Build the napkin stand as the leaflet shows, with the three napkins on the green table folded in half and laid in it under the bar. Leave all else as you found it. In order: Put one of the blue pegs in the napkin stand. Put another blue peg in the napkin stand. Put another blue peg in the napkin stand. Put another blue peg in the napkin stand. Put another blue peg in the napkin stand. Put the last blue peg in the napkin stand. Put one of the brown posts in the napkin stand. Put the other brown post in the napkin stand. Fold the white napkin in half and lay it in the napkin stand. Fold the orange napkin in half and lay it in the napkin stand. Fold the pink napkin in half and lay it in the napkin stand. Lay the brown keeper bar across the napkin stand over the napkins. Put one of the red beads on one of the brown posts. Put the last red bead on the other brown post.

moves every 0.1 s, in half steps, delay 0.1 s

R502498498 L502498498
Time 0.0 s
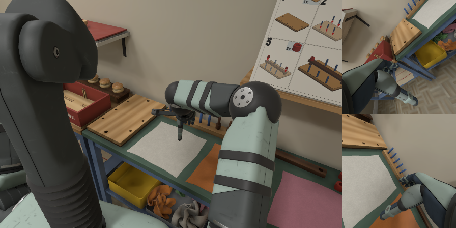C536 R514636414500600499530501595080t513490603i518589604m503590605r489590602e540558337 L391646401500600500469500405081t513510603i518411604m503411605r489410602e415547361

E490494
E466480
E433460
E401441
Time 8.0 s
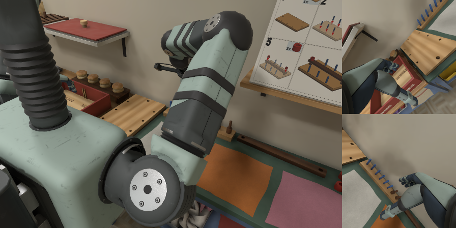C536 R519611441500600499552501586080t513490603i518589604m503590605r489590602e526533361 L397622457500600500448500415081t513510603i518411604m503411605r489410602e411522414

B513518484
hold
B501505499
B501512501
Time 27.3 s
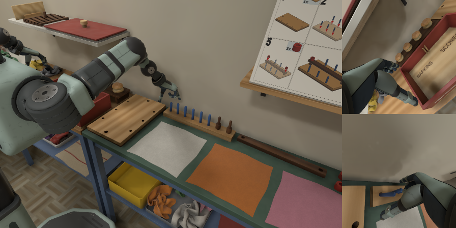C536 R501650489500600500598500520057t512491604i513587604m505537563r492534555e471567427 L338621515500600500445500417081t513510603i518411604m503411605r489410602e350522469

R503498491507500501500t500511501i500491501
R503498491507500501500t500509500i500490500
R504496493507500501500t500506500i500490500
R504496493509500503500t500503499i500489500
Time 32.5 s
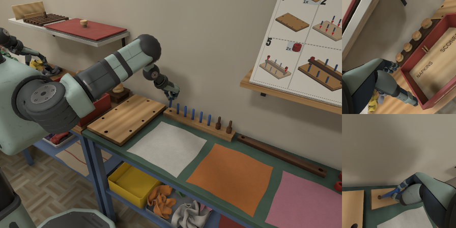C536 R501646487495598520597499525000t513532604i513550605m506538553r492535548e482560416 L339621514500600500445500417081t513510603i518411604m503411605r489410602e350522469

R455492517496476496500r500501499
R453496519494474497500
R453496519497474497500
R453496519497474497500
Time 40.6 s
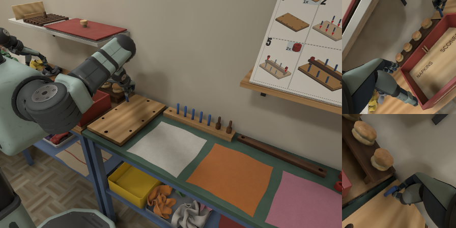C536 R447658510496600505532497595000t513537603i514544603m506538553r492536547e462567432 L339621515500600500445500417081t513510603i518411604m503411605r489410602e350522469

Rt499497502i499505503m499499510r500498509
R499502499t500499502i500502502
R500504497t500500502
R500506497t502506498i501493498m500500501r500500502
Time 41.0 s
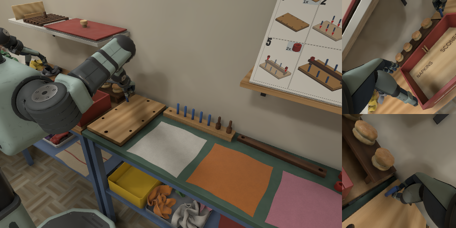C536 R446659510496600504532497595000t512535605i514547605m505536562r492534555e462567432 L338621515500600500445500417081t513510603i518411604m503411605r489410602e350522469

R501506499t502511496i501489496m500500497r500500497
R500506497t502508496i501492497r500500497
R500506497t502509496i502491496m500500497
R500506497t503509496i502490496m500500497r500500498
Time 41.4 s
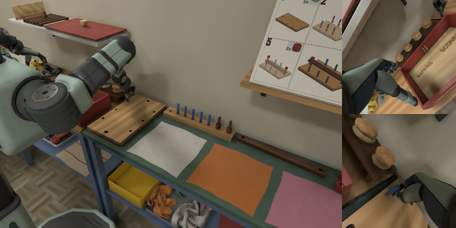C536 R447660510496600505532497595000t511537603i514545605m505537559r492534552e462569433 L338621515500600500445500417081t513510603i518411604m503411605r489410602e350522469

R500508497t503512495i502488495r500500498
R499508496t503513494i502486494m500500497r500500498
R499506496t503515493i503484493r500500498
R500506497t504517492i504483492m500500498r500500498
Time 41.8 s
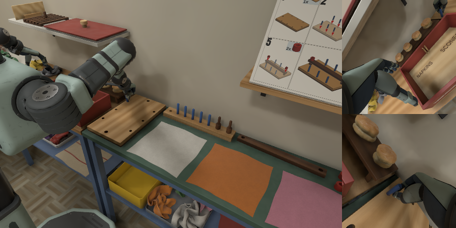C536 R447662510496600505532497595000t511538603i514545605m505537556r492534550e461570433 L338621515500600500445500417081t513510603i518411604m503411605r489410602e350522469

R500508497m500500498r500501498
R500508497m500500498r500501498
R500506497
R500506497m500501498r500501499
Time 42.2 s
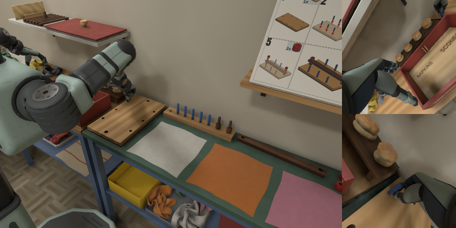C536 R447663510496600505532497595000t511538603i514544605m505537554r492535548e461571433 L338621515500600500445500417081t513510603i518411604m503411605r489410602e350522469

R500506497
R500506497r500501499
R500506497
R500508497
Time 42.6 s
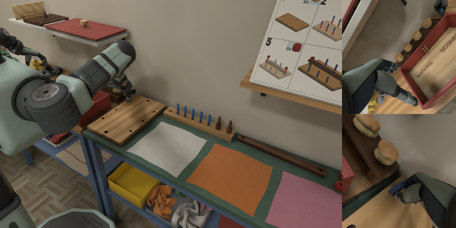C536 R447665510496600505532497595000t511538603i514544605m505538553r492536547e461572433 L338621515500600500445500417081t513510603i518411604m503411605r489410602e350522469

R500508497
R500506497
R500508497
R500510497
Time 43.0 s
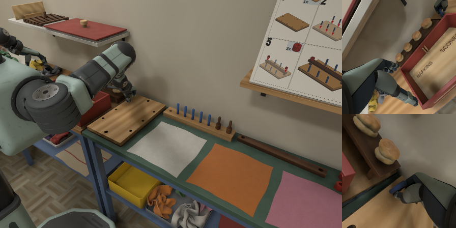C536 R447665510496600505532497595000t510538603i514544604m505538553r492536547e461573433 L338621514500600501445500417081t513510603i518411604m503411605r489410602e350522469

R501512496
R501514496
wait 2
R501514496497500500500
R503512494
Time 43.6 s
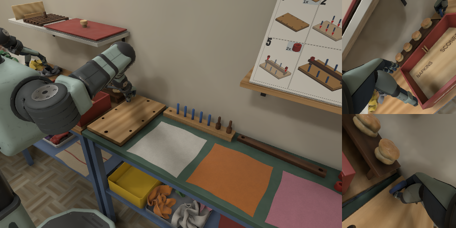C536 R447665510495600505532496595000t510538603i514544604m505538553r492536547e461573433 L338621514500600501445500417081t513510603i518411604m503411605r489410602e350522469

R501500499500500500500
hold
hold
hold
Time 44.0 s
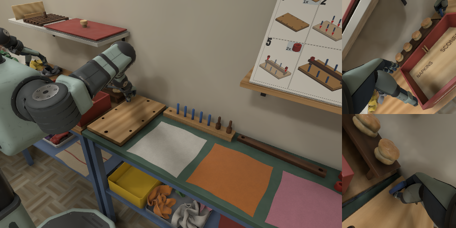C536 R447665510495600505532497595000t510538603i514544604m505538553r492536547e461573433 L339622515500600500445500417081t513510603i518411604m503411605r489410602e350522469

hold
R500496497t504514494i503486493m500500501r500500501
R500490497t503501499i501497498m500500502r500499504
R500484497t502487501i499510500m500499505r500498507
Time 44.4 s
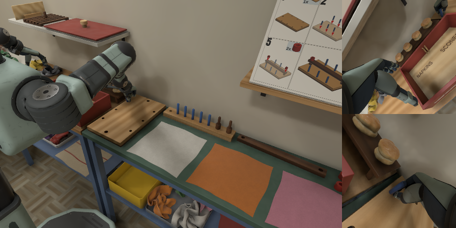C536 R447665510495600505532497595000t510538603i514544604m505538553r492536547e461572433 L338621515500600500445500417081t513510603i518411604m503411605r489410602e350522469

R500482497t502482501i499514501m500499508r500500506
R500482497r500499505
R501482499m500500504
R501482499499500499500m500500502
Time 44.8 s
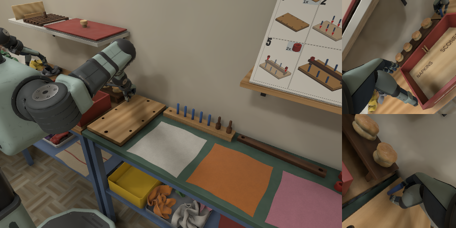C536 R447662510495600505532497595012t512522604i513557605m505537561r492534554e462569433 L338621515500600500445500417081t513510603i518411604m503411605r489410602e350522469

R500484497497500497500
R497486497496500496500
R496488499496500496500
R496488499496500496500
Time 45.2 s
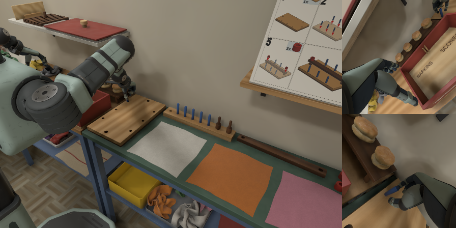C536 R447659510498600502531499595015t512520604i513558605m505537562r492534555e459567433 L338621515500600500445500417081t513510603i518411604m503411605r489410602e350522469

R496488499497500497500
R496492499
R492494500499500499500
R492496500
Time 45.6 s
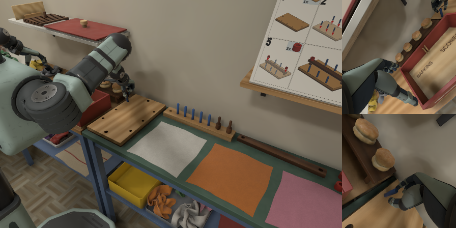C536 R446657511499600500532500595015t512520604i513558605m505537562r492534555e457566434 L338621515500600500445500417081t513510603i518411604m503411605r489410602e350522469

R494498500
hold
hold
R500500497
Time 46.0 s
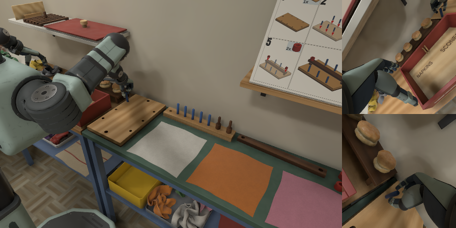C536 R444657511500600500532500595015t512520604i513558605m505537562r492534555e457566434 L338621515500600500445500417081t513510603i518411604m503411605r489410602e350522469

hold
Rt500501500i499499500
R499498493t500504500i500495500
R497500492i500495500
Rt500504500i500495500
Rt500503500i500495500
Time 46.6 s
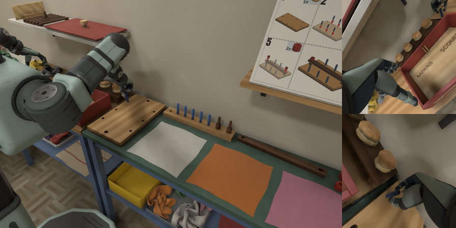C536 R444657510500600500532500595009t513523604i513554605m505537562r492534555e457566434 L338621515500600500445500417081t513510603i518411604m503411605r489410602e350522469

Rt500503500i500495500
Rt500503500i501494500
Rt500503501i501494500
Rt500503500i500499499
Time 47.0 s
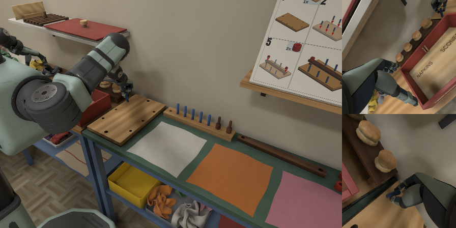C536 R444657511500600500532500595004t513526604i513550606m505537562r492534555e457566434 L338621515500600500445500417081t513510603i518411604m503411605r489410602e350522469

Rt500504500i500500499
Rt500505498i501491497
Rt501515495i503480493m500500498r500500498
Rt503523490i506471487m500500497
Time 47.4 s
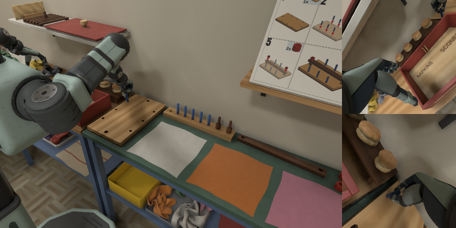C536 R444657510500600500532500595001t513529604i513549606m505537562r492534555e457566434 L338621515500600500445500417081t513510603i518411604m503411605r489410602e350522469

Rt503526488i503470484r500500497
Rt504518491i500484490m500500497
Rt507517491i503485490r500500498
Rt504489504i497514507m500500503r500500503
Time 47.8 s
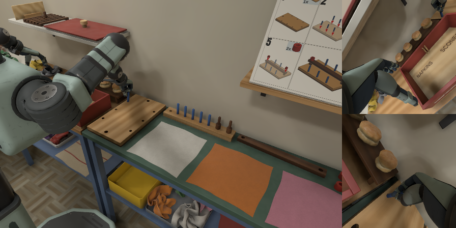C536 R444657510500600500531500595000t509540600i517529598m505537558r492534552e457566434 L338621514500600500445500417081t513510603i518411604m503411605r489410602e350522469

Rt504495503i498511506
Rt506506499i500501501m500500501r500500501
R500498497t507515493i502491493m500500497r500500498
Rt507516492i502490492m500500497
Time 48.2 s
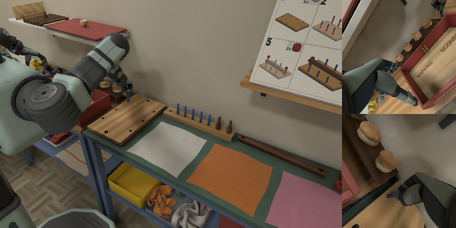C536 R444657510500600500531500595000t508540601i516531600m505537561r492534554e456566434 L338621515500600500445500417081t513510603i518411604m503411605r489410602e350522469

Rt506515492i503490493m500500497r500500498
R504498499i503492496m500500497r500500498
R504498499t505512494i502493496r500500498
Rt502487506i498516507m500500505r500500504
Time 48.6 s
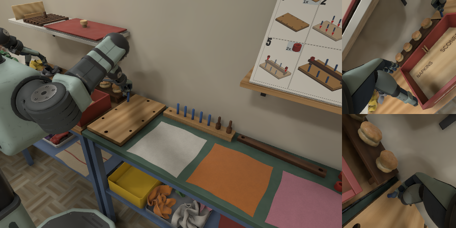C536 R443657510500600500531500595000t509543599i517528598m505537556r492534551e456566434 L338621515500600500445500417081t513510603i518411604m503411605r489410602e350522469

R504500499i499516506
Rt502492504i500511505m500500504r500500502
Ri500509504m500500499r500501498
Rm500500497r500500498
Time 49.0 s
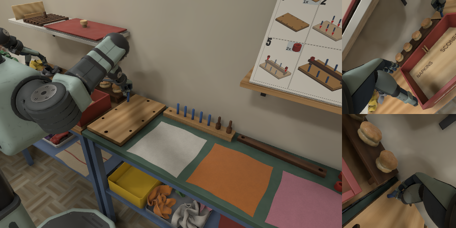C536 R444657510500600500531500595000t507538603i516536601m505537561r492534554e456566434 L338621515500600500445500417081t513510603i518411604m503411605r489410602e350522469

Ri501504502r500500498
R500498497i501506502r500500499
Rt502490502i500512503m500500501r500500501
Rt502484502i499520503m500500503r500500503
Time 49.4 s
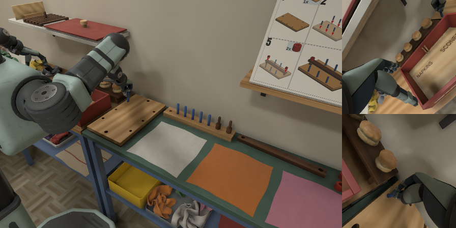C536 R444657510500600500532500595000t508536603i517539602m505537559r492534552e456566434 L338621515500600500445500417081t513510603i518411604m503411605r489410602e350522469

Rt502483502i499521503m500500504
Ri498513501r500500502
Rt501495500
hold
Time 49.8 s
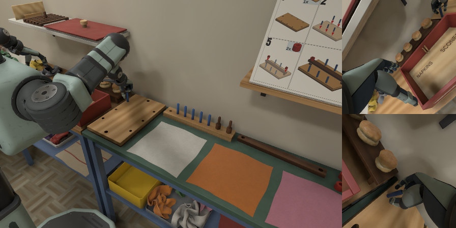C536 R444657510500600500532500595015t510520605i515559605m505537562r492534555e456566434 L338621515500600500445500417081t513510603i518411604m503411605r489410602e350522469

Rt502500500i499500500
hold
Rt501500500i499499500
hold
Rt501500499i499500500
Rt501500500
R504498499t501500500
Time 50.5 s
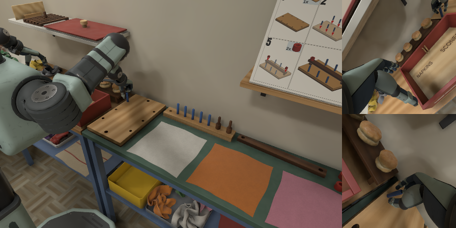C536 R444657510500600500532500595015t512520604i513559605m505537563r492534555e456566434 L338621515500600500445500417081t513510603i518411604m503411605r489410602e350522469

R507498499
R507498499
R506498497
hold
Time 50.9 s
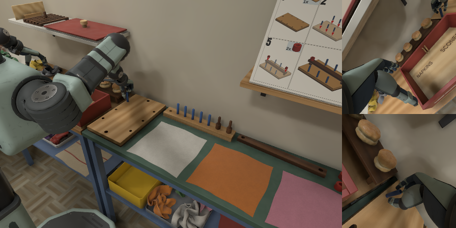C536 R445657510500600500531500595015t513520605i513559605m505537563r492534555e457566434 L338621515500600500445500417081t513510603i518411604m503411605r489410602e350522469

hold
hold
R503498500t500504500i499499501
R506498500t500506500i499497501
R504498499i500496500
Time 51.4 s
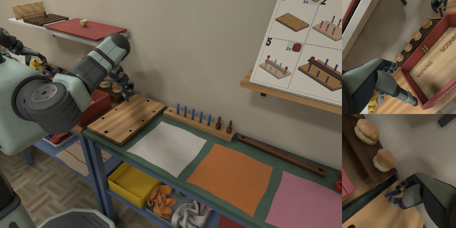C536 R445657511500600500531500595012t513523605i512558606m505537563r492534555e457566434 L338621515500600500445500417081t513510603i518411604m503411605r489410602e350522469

Rt500505500i500493500
Rt500505500i501493500
Rt500505500i501494500
Rt500505500i501493500
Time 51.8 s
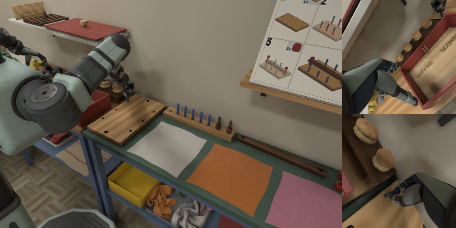C536 R446657511500600500531500595002t513528605i513551606m505537563r492534555e457566434 L338621515500600500445500417081t513510603i518411604m503411605r489410602e350522469

Rt500501500
Rt501507498i501492497m500500499
Rt501513495i502486494m500500497r500500498
Rt502519492i503484492
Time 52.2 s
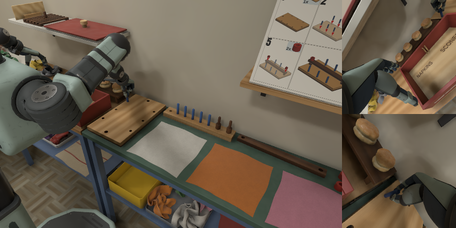C536 R446657511500600500532500595001t513529605i513548606m505537561r492534555e457566434 L338621515500600500445500417081t513510603i518411604m503411605r489410602e350522469

Rm500500497r500500497
Rt501516494i502486494m500500497
Rt501509497i500490496r500500498
Rt501507498i500491497m500500497r500500498
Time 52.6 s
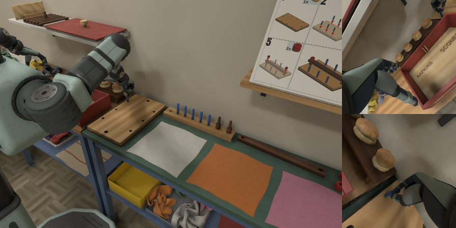C536 R446657511500600500532500595000t512531604i513549605m505537558r492534552e457566434 L338621515500600500445500417081t513510603i518411604m503411605r489410602e350522469

Rr500500498
Rm500500497r500500498
Rr500500498
R503500497
hold
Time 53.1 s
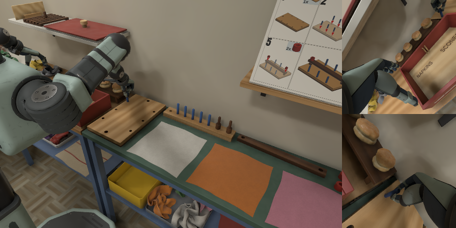C536 R446657511500600500531500595000t512530604i513549605m505537555r492534549e457567434 L338621515500600500445500417081t513510603i518411604m503411605r489410602e350522469

R504500496m500501499r500501499
hold
R500502497
R500502497
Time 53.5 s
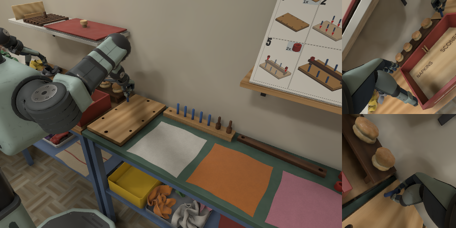C536 R446658511500600500532500595001t512530604i513549605m505538554r492535548e457567434 L338621515500600500445500417081t513510603i518411604m503411605r489410602e350522469

R500504497
Rt502510497i502490497r500501499
R500506497t502512496i502488496
Rt502514495i502487495m500500499
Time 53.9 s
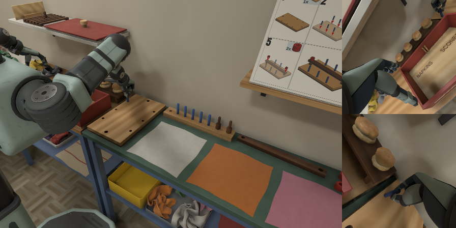C536 R446658511500600500532500595000t512530604i514548605m505538554r492535548e457567434 L338621515500600500445500417081t513510603i518411604m503411605r489410602e350522469

R499508496500500500500t503516495i502486495
R497504497t502509497i502492497
Rt502509497i502490496
R496502496t501496501i499504501m500499510r500498508
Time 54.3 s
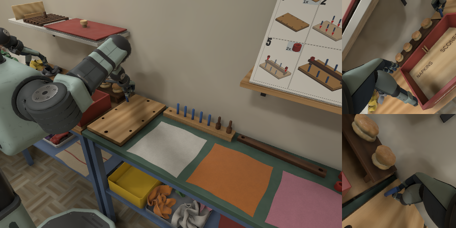C536 R447659511500600500532500595000t512536603i515543604m505538553r492536547e457568434 L339621515500600500445500417081t513510603i518411604m503411605r489410602e350522469

R497504497t501500501
R497504497
R497502497
Ri500498500
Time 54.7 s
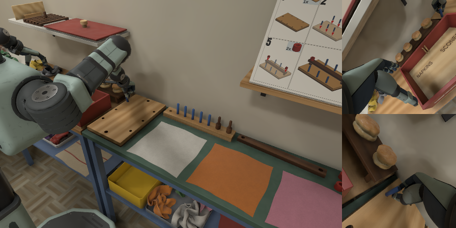C536 R446660511500600500532500595000t511535604i513547605m505537562r492534555e457568434 L338621515500600500445500417081t513510603i518411604m503411605r489410602e350522469

Rt503507497i502491497m500500498r500500499
Rt504514494i503485494m500500497r500500497
Rt504515494i503484493
Ri502486494m500500498
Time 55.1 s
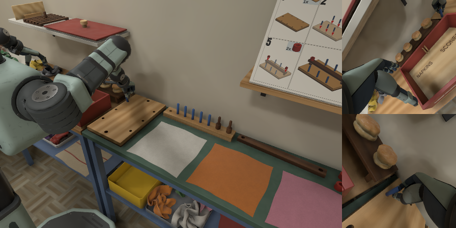C536 R447660511500600500532500595000t511538603i515545605m505537560r492534553e457568434 L339621515500600500445500417081t513510603i518411604m503411605r489410602e350522469

R497496497t503505498i500492496m500499500r499500500
R497492497t503493501i500504500m500500502r500500502
R499488496t503485502i499511501m500500503r500500503
R499484496t503485502i499512501
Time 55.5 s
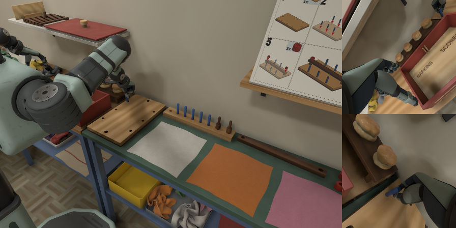C536 R446659511500600500532500595000t510535603i514546604m506537561r492534553e457568434 L338621515500600500445500417081t513510603i518411604m503411605r489410602e350522469

R500482497t503487501
R503482497t501495500
R503480497
R503480497
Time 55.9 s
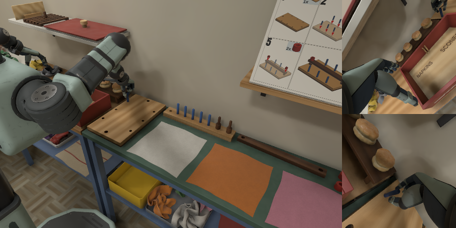C536 R446656511500600500532500595012t513521604i513557605m506537562r492534555e458565433 L338621515500600500445500417081t513510603i518411604m503411605r489410602e350522469

R501482499
R500482497
R500482497
R500484497
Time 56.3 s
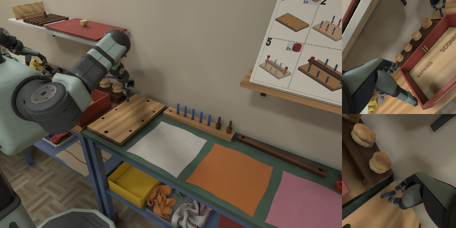C536 R446652511500600500532500595012t513521604i513557605m506537562r492534555e458562433 L338621515500600500445500417081t513510603i518411604m503411605r489410602e350522469

R497490497
R494494497
hold
hold
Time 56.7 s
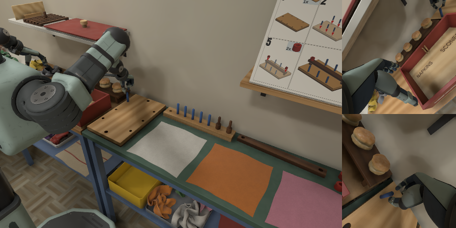C536 R445650511500600500532500595012t513521604i513557605m506537562r492534555e457561433 L338621515500600500445500417081t513510603i518411604m503411605r489410602e350522469

hold
R501498499t500504500i500497500
R500496500t500505500i500495500
Ri500495500
Rt499504500i500495500
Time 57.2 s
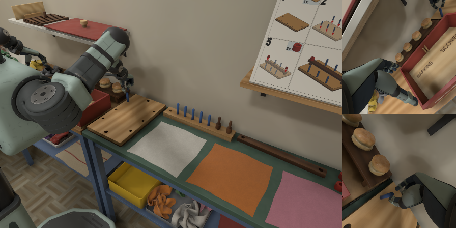C536 R445650511500600500532500595007t513525604i513554605m506537562r492534555e457561433 L338621515500600500445500417081t513510603i518411604m503411605r489410602e350522469

Rt499504500i500495500
Rt500504500i501495500
Rt500504500i501494500
Rt500504500i501494500
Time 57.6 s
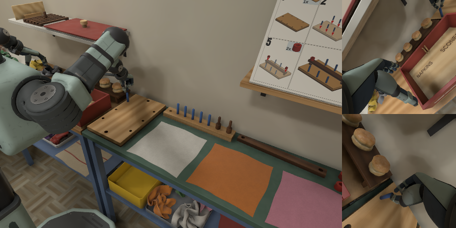C536 R445650511500600500532500595000t513529604i513548606m506537562r492534555e457561433 L338621515500600500445500417081t513510603i518411604m503411605r489410602e350522469

Rt500504500i501495499
Rt500504500
Rt500505500
Rt500503499i500497499
